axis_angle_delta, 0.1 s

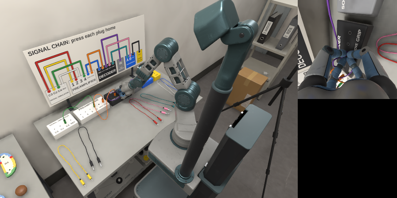R 627 -20 65, 65 11 -75, -64 61 -46, 7, tips 0 -17 154, 12 0 153, 0 9 152, -15 0 154. Base. Camera -173 575 965, 48 -54 -70, -71 -70 6

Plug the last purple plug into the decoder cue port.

position: -0.1 0.0 0.6; rotation: -0.39 0.92 -0.11 0.2; gripper: 3.3; thumb: 0.0 -1.0 0.3; index: 1.3 0.0 0.5; middle: 0.0 1.6 0.6; ring: -1.2 0.0 0.3
base: 0.0 0.0 0.0
